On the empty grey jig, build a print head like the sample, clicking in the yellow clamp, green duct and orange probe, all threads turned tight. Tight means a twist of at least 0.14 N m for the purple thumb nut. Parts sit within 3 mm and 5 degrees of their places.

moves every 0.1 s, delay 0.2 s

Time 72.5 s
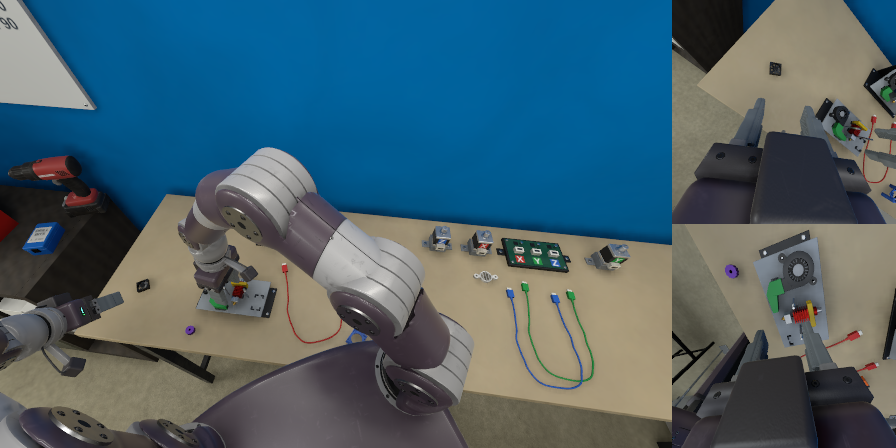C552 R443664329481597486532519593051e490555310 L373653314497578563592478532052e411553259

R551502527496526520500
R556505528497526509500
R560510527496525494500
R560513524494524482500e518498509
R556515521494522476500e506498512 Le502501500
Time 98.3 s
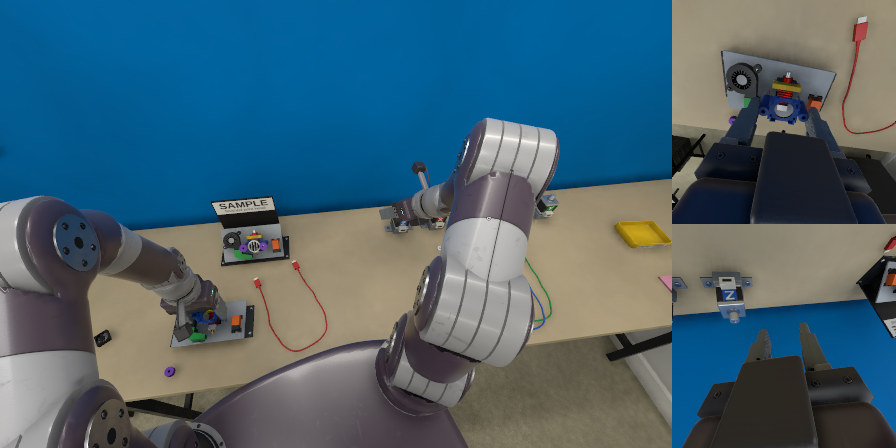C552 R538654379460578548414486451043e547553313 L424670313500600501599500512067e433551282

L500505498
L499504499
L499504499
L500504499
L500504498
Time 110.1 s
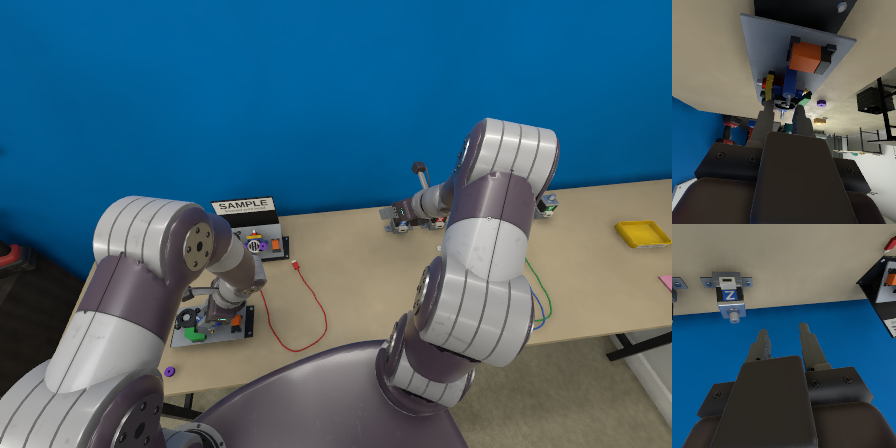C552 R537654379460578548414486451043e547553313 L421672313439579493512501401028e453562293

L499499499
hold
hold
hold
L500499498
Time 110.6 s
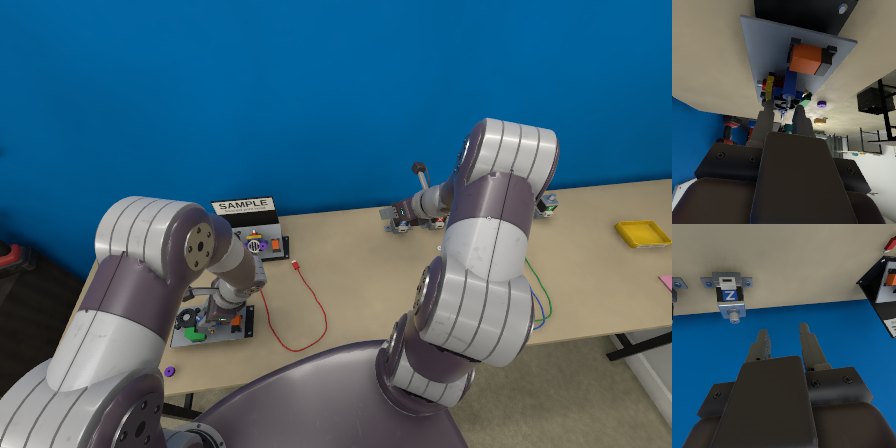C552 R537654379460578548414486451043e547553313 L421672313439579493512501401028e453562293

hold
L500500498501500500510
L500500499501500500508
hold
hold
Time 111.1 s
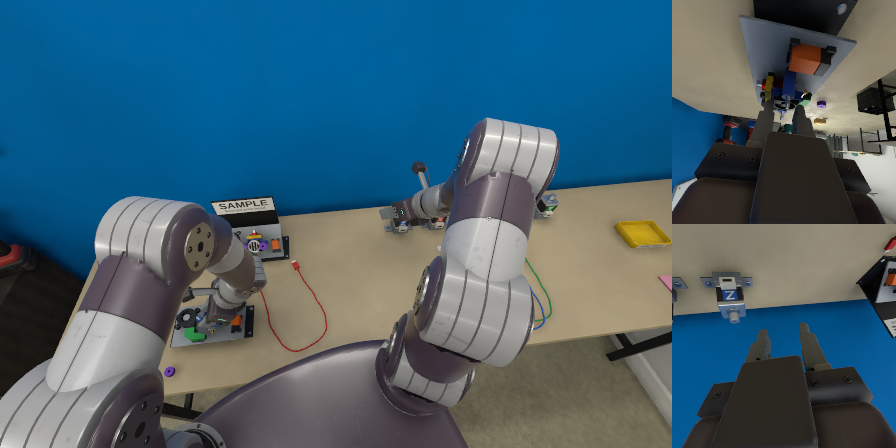C552 R537654379460578548414486451043e547553313 L421672313439579494512502401038e453562293

L499498498
L499493498
L499489499
L500488499
L500490499
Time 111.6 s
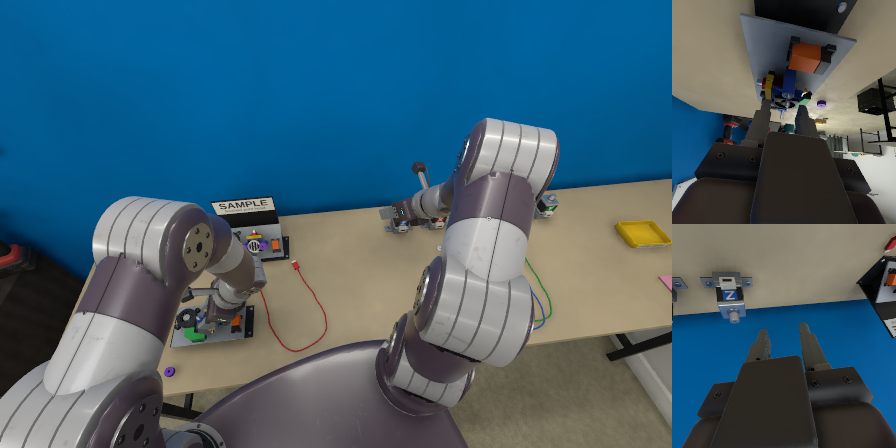C552 R537654379460578548414486451043e547553313 L421670313439579494512502401036e453560291

L499494498
L499498499
hold
hold
R508504498500497496506 L494494495500498499500
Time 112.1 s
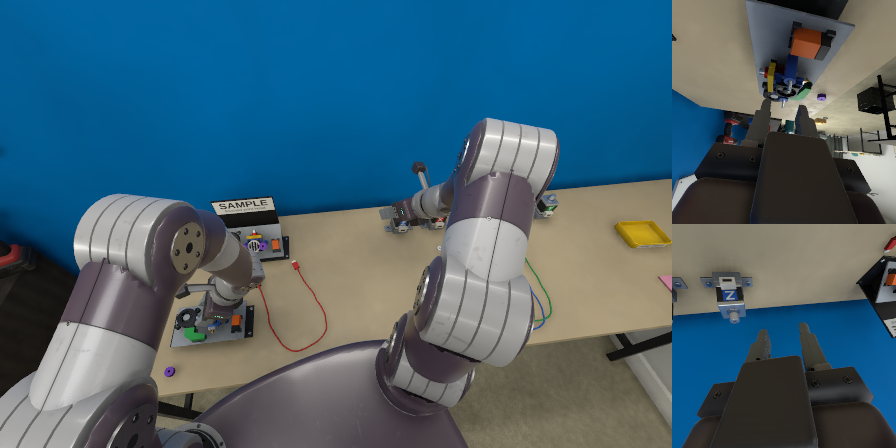C552 R537654379460578548414486451043e547553313 L421667313439579494512502401036e453558290

R520509497500493492500 L485489489500496499500
R535516495499483484500 L470488481501491499500
R547522494496472477500 L457488473503486500500
R554524493493464477500 L449489468506482500500
R558524492492460479500 L446491466507480501500
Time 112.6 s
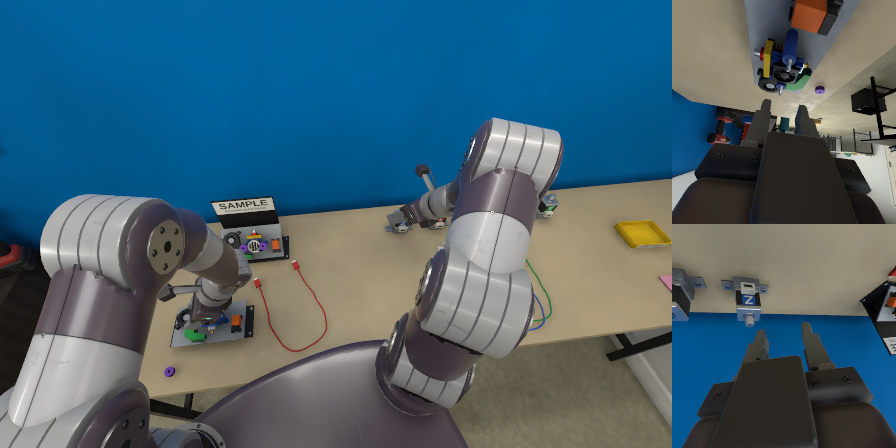C552 R549660378465585540424499435049e553556318 L411663308441580489522503402036e444553285

R559525491492459479500 L445492465508479503500
R557526492493459478500 L445492465509479504500
R550528494494463479500 L444493465509479505500
R542529496495469481500 L443493466509479506500
R526525497497480487500 L443493466510479507500
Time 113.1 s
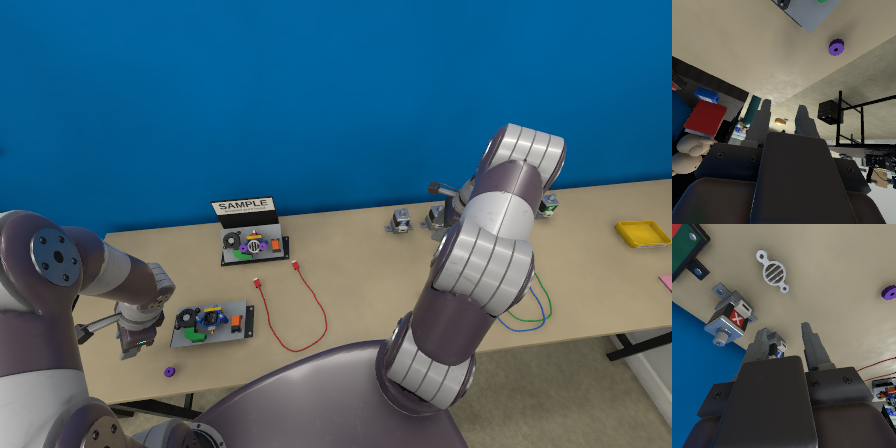C552 R579674375484599507491506401049e565569330 L382658289445581480556517419036e426550273

R511518498498490492500 L445493467510481507500
R504509498499496496500 L449492469507484507500
L456493473504488505500
L468495481503492504500
L480496488501496503500
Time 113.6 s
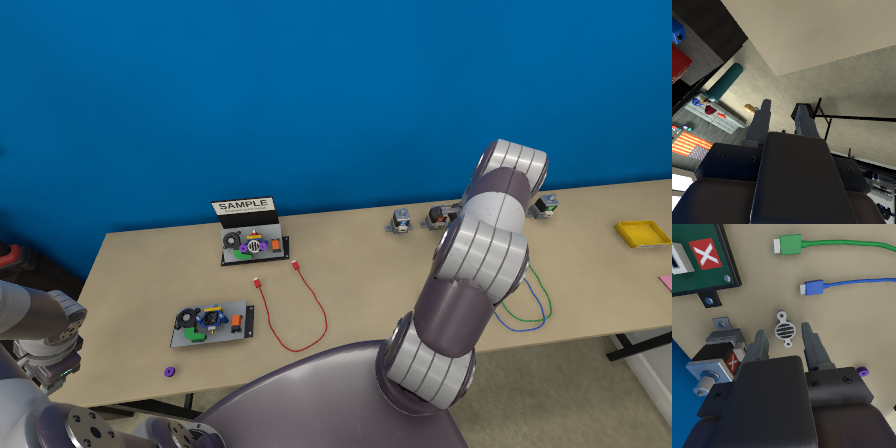C552 R590684374500600500518500402049e567575334 L351655271445579473577536448036e413552264

L491497494500498502500
hold
L500499499500500500500
hold
hold
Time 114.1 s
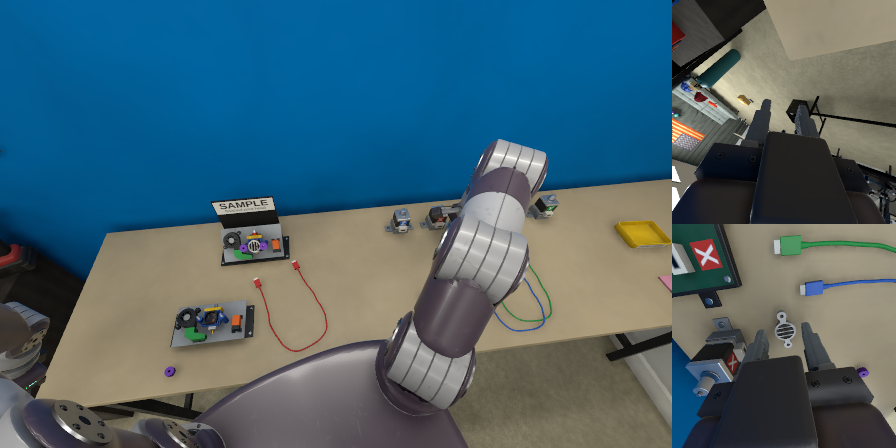C552 R589684374500600500518500402049e566575333 L346654268444578471579538451036e411553263

hold
hold
L500500499
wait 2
R497502498500499500500
R494506498501498500500
R495509498
R497510498
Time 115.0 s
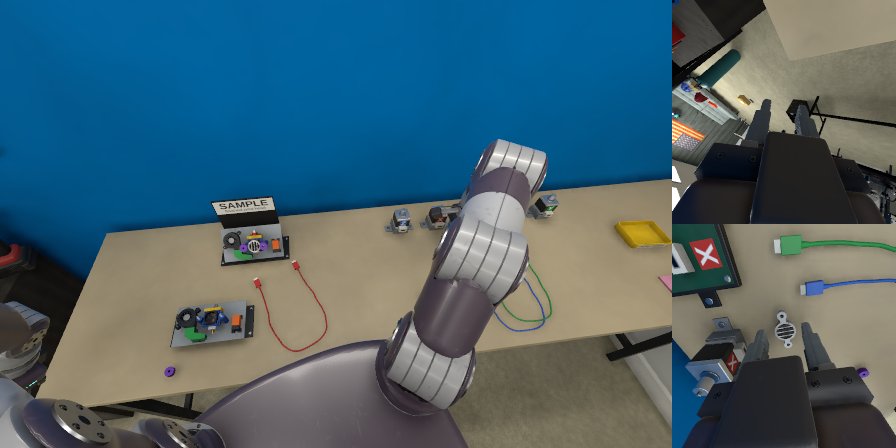C552 R589685374500600500519500402049e566576334 L346654268444578471579538451036e411553263

R499509498
R500507499
R500504499
hold
R500499499
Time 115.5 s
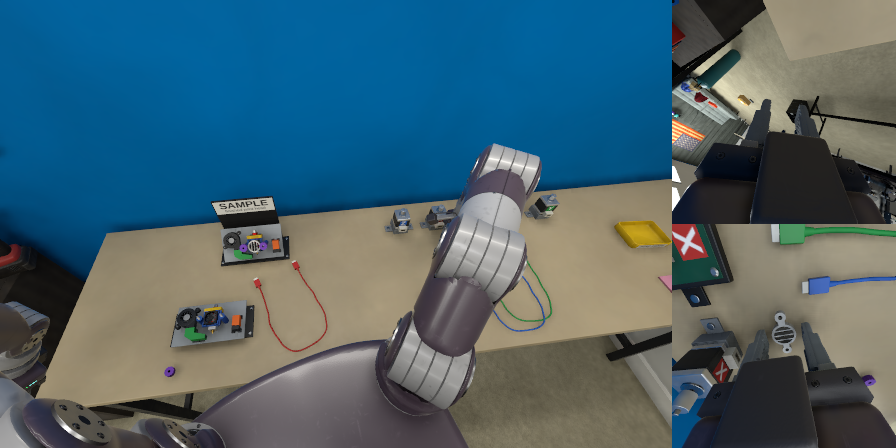C552 R588690374500600500520500402049e566579335 L346654268444578471579538451036e411553263

hold
R500499499500500500460
R500499499500500500460
R500499499500500500467
hold
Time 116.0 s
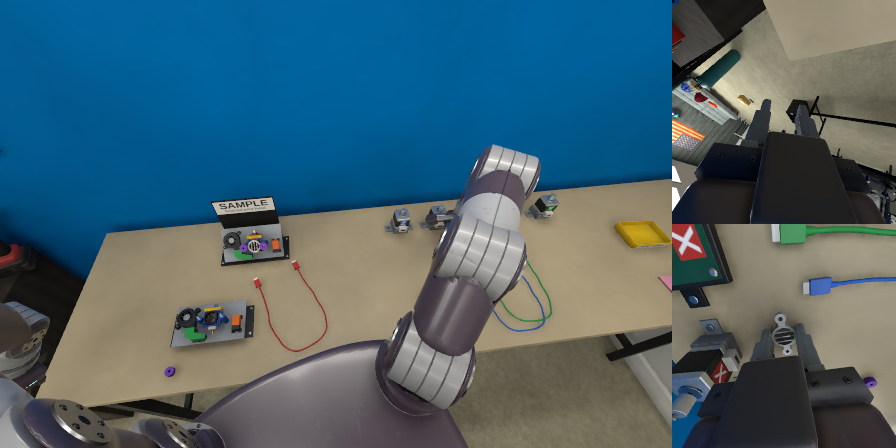C552 R588690374500600500520500402033e566579335 L346654268444578471579538451036e411553263

R500497499
R499490498
R495483497
R478478491
R460477484
R448479479
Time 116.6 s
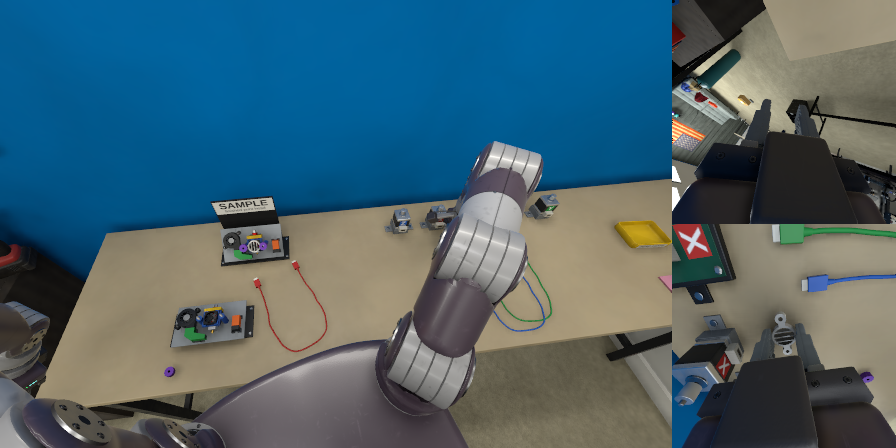C552 R585685373500600501520501402033e563573333 L346654268444578471579538451036e411553263

R443483477
R442486477499501501500
R442487477
R441488477499501501500
R441489476
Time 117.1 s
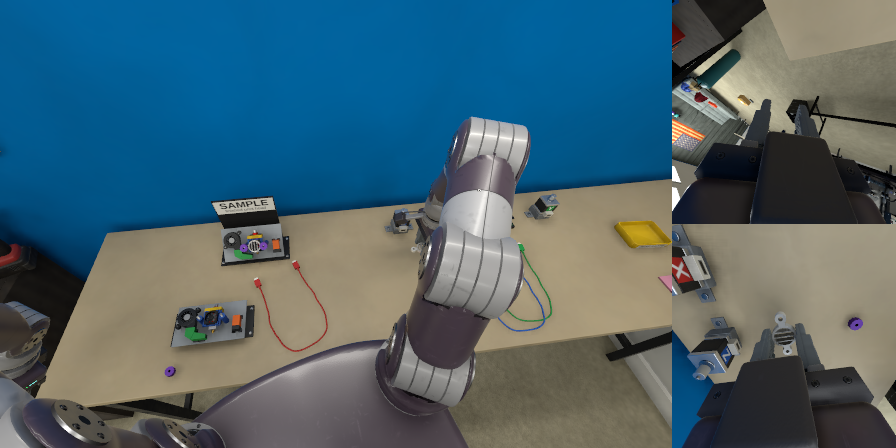C552 R557676362501600501519501402033e545558325 L346654268444578471579538451036e411553263

R441490476500501501500
R441491476
R441491476
R441491476
R441492476499501501500
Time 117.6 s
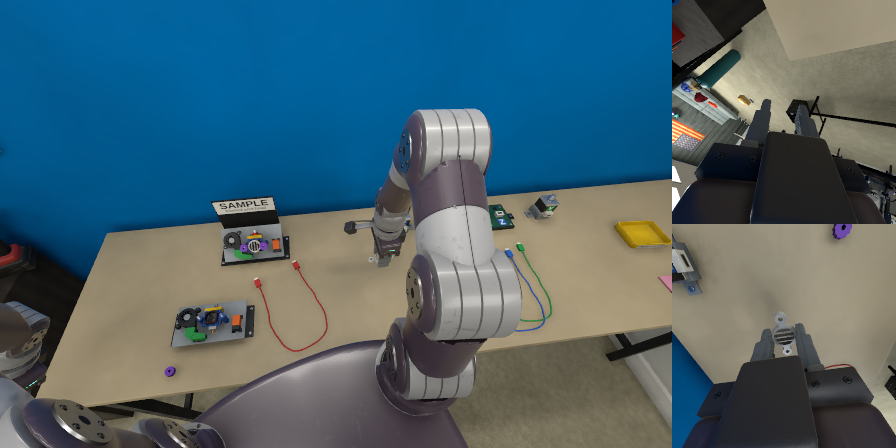C552 R522670349501600501518501402033e527551316 L346654268444578471579538451036e411553263

R440492477
R441493477499501502500
R440494476
R441494476
R441494476499501501500
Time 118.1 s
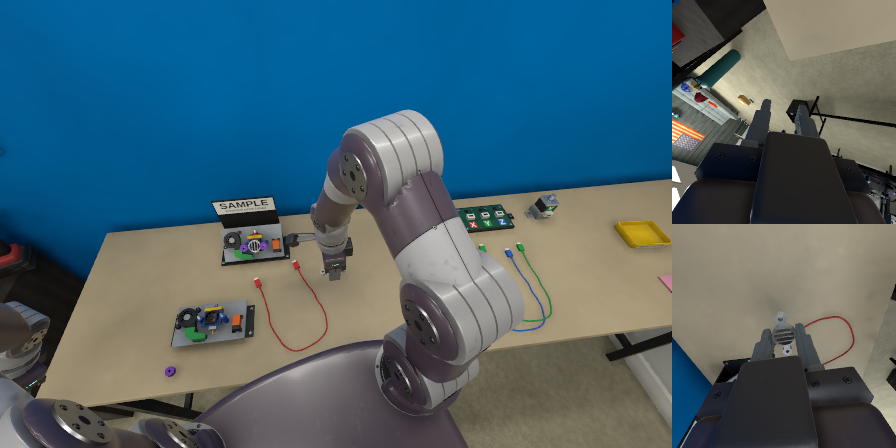C552 R489666337501600501516501401033e510549307 L346654268444578471579538451036e411553263

R441495476
R441496476
R440497476499501502500
R440497476
R441499477500501501500
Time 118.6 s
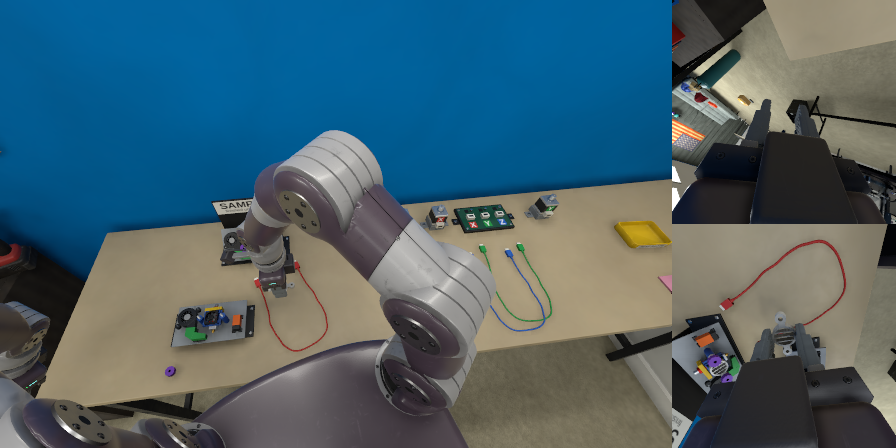C552 R461664326501600501515501401033e494552301 L346654268444578471579538451036e412553263

R443501477
R449504479
R457507482
R473511489
R488512495
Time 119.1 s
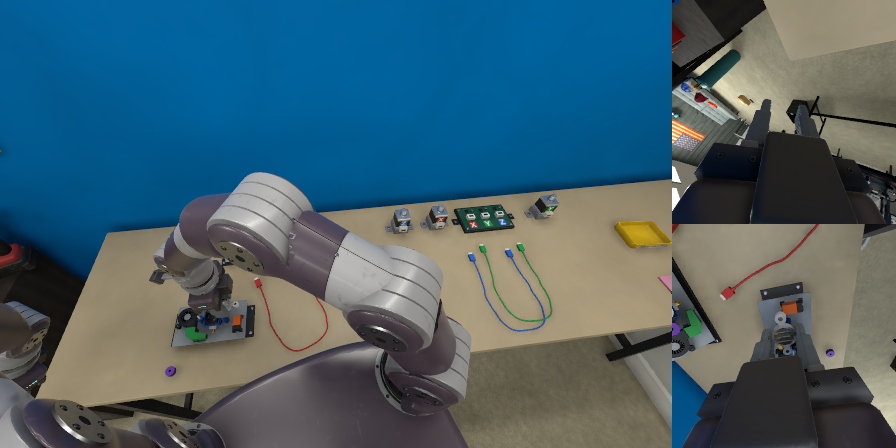C552 R431665314502600501514500401033e478563295 L346654268444578471579538451036e412553264

R497507498
hold
hold
hold
hold
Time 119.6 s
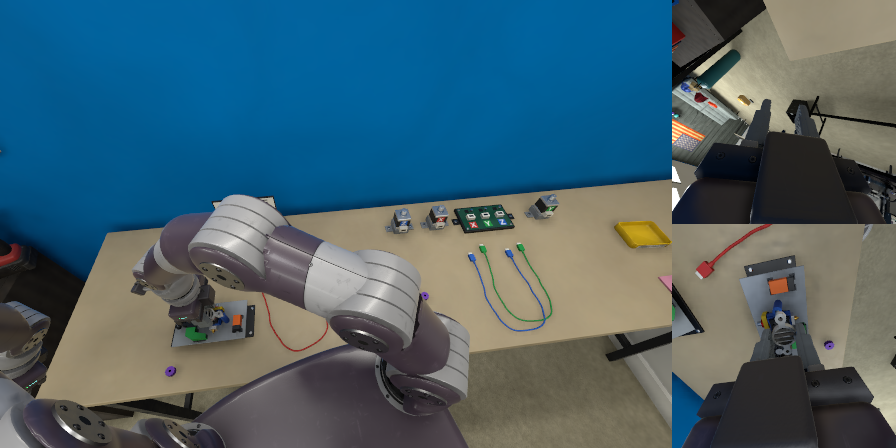C552 R425669312500600500514500401033e475566295 L346654268444578471579538451036e412553263

hold
R502499500
hold
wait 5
R501499500
R501499501500500501500
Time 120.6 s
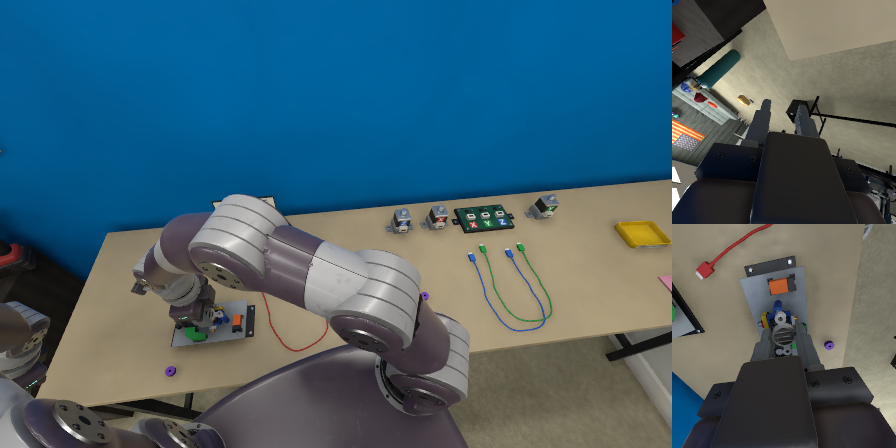C552 R425669312501600500514500401033e475566295 L346654268445578471579538451036e412553263

R501500502
R501500503500500501500
R501501502
R501502500500501501500
R501502500
R501503500
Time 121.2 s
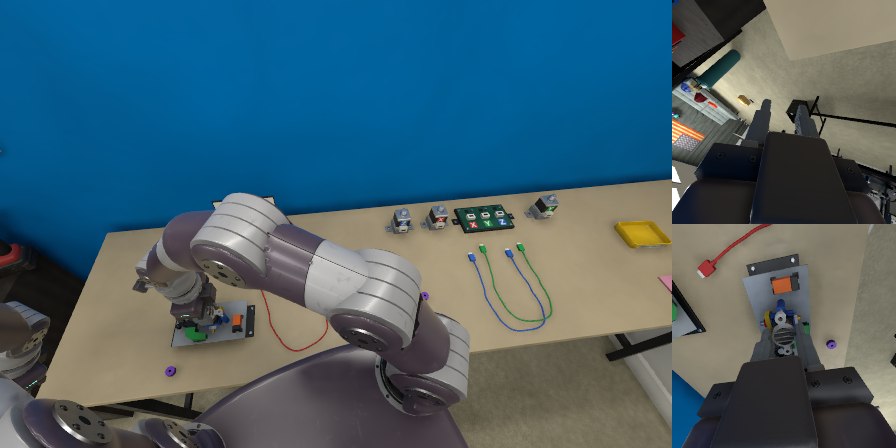C552 R425670313499600500513500401033e475566296 L346654268445578471579538451036e412553263

R501504499
R501504499
R501504500
R501503500
R501503499
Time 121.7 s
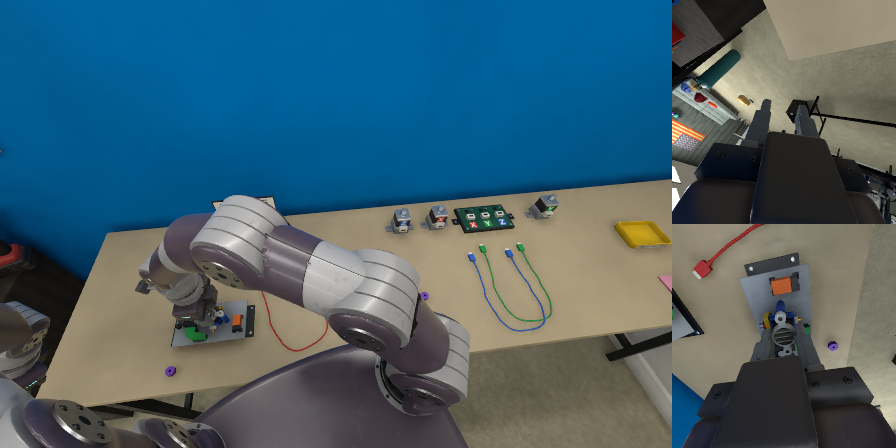C552 R425672313499600500513500401033e474568296 L346654268445578471579538451036e412553263

R501503499
R501502500
R501502500
hold
R501499500
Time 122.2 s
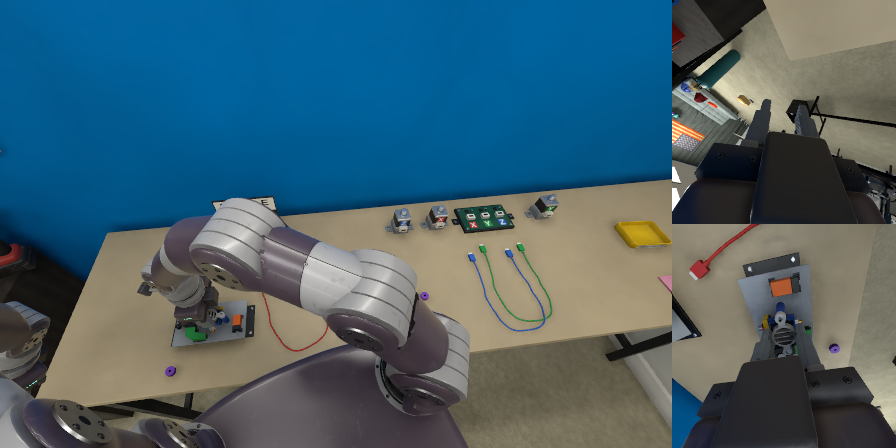C552 R425673313499600500513500401033e474569297 L346654268445578471579538451036e412553264

hold
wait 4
R501499499500500500510
R501499499500500500508
hold
hold
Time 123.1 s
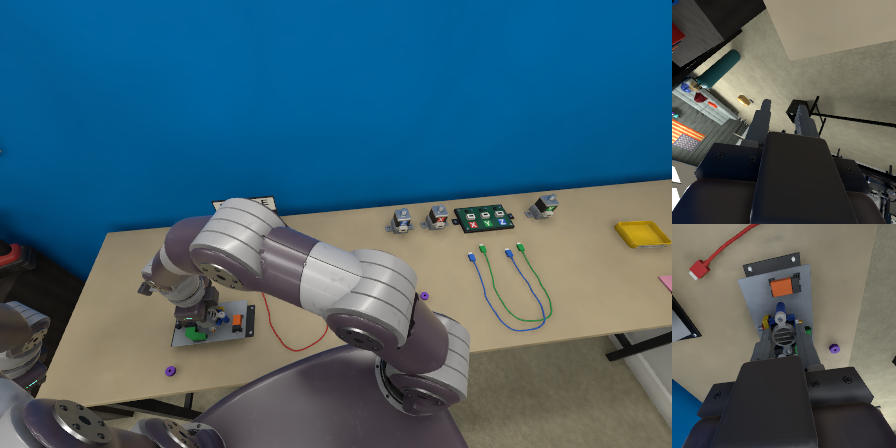C552 R425673313499600500513500401043e474569297 L346654268445578471579538451036e412553264

hold
R502495500
R502490500
R501488499
R501489499
R501492500
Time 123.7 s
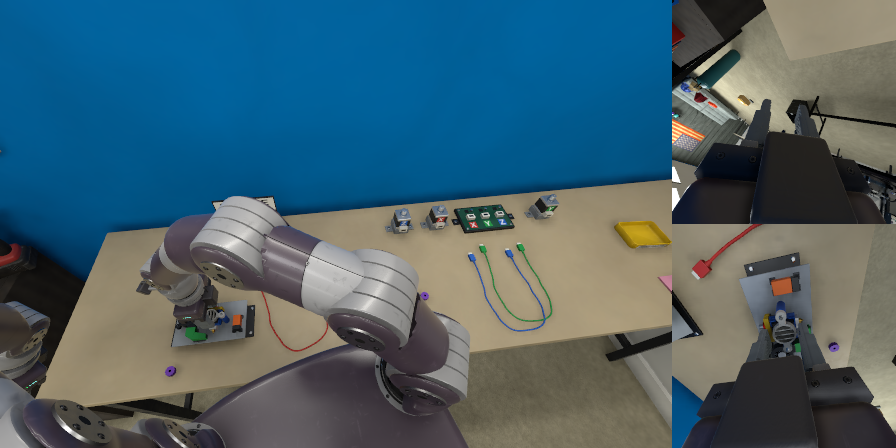C552 R425671313499600500513500401041e475567296 L346654268445578471579538451036e412553263

hold
R502499499
hold
hold
hold
R508495504501499501500 L509502502504496501493
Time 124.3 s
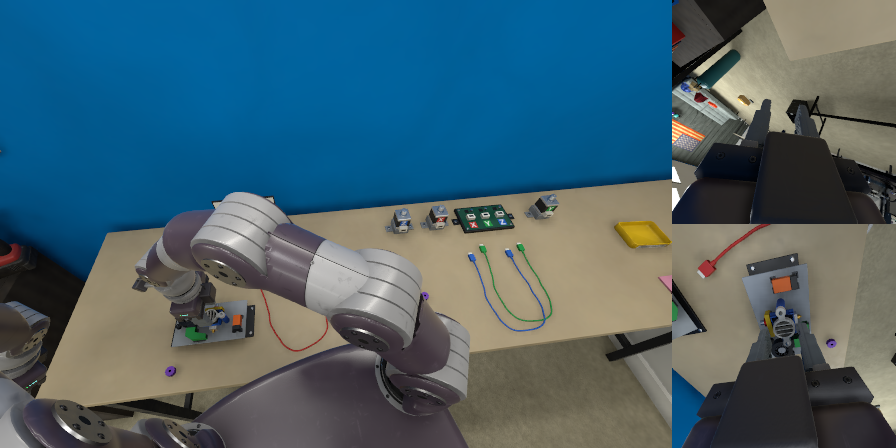C552 R425669313499600500513500401041e475566296 L346654268445578471579538451036e412553263

R517491509502498501500 L518506505510490501500
R532489517503496501500 L528509508518481501500
R546489525505495501500 L535511510524473501500
R555490531508493501500 L536511511527467500500
R558492533511491500500 L535511511527464498500
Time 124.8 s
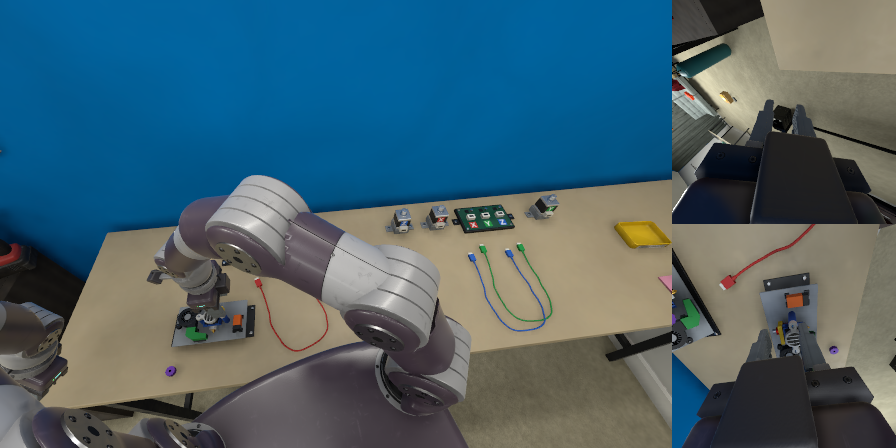C552 R441664322496600506520507402041e484558298 L359659272451585479587548493029e417553263

R558493534512490498500 L534511510526463496500
R558493534512490496500 L534511510524462495500
R559493534512490493500 L535511510522461494500e503496502
R561494534512490491500 L536510511520460493500
R561494534511491489500 L535511511517459491500
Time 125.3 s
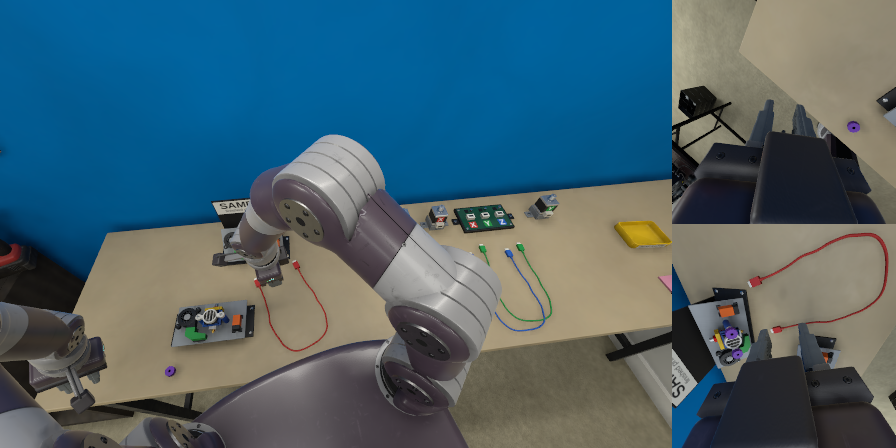C552 R472661341499597526539525411041e502549300 L377666278469595492566528570029e422552261

R562494534511492487500 L535512510515458490500
R562493534509492485500 L535513509513457490500
R562493533508493483500 L534515508510457489500
R562493533506493481500 L531519508507461489500
R562492533504494480500 L527522507504466490500
